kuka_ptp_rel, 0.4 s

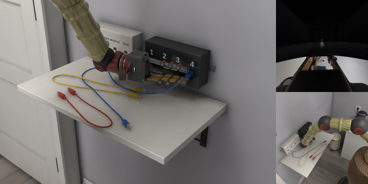R joints -14 61 25 62 -95 87 57, 782 -101 99, 33 -95 0, 2 1 100, 28. Torso joints 281. Camera -1 -715 582, 61 63 -48, 72 -70 0

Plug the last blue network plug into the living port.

PTP_REL {A1 -1.58, A2 -0.77, A3 0.45, A4 0.81, A5 1.31, A6 0.89, A7 0.44}
